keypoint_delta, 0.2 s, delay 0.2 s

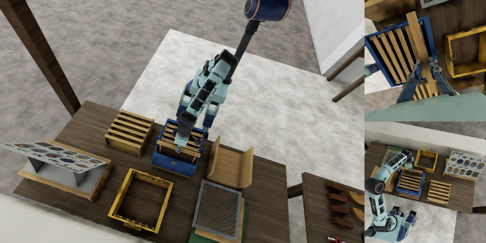R 118 914 420, 0 100 0, -28 0 -96, 21. Base. Camera 1228, 12 83 54, 99 -15 0

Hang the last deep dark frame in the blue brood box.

R501576501492500479503500520 B500500500
